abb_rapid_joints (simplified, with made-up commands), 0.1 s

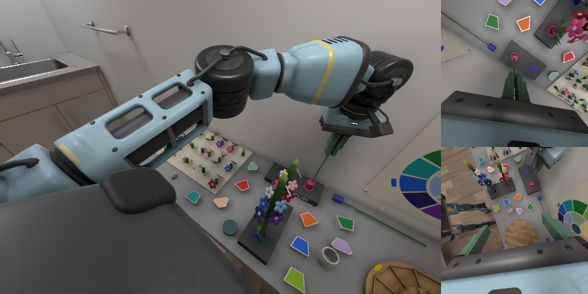R joints 146 39 -91 89 -53 86 -34, 507 -131 388, 1 42 -91, 100 -1 1, 110. L joints 130 7 -103 51 -74 89 -109, 639 75 200, 0 0 -100, -48 88 0, 4. Torso joints 397. Base. Head 44 42. Camera 177 58 522, 53 52 -67, 70 -71 0
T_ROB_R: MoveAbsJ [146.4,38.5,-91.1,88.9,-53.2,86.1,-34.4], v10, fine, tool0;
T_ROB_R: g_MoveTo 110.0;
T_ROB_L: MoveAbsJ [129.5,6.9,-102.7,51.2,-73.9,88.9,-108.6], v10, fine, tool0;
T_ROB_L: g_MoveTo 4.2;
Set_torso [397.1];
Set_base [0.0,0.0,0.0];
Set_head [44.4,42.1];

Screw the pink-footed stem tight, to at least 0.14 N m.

T_ROB_R: MoveAbsJ [146.4,38.5,-91.1,88.8,-53.2,86.2,-34.5], v10, fine, tool0;
T_ROB_L: MoveAbsJ [129.0,6.7,-101.5,50.7,-75.0,89.4,-136.2], v50, fine, tool0;
T_ROB_L: g_MoveTo 0.0;
Set_base [-0.1,0.1,0.0];
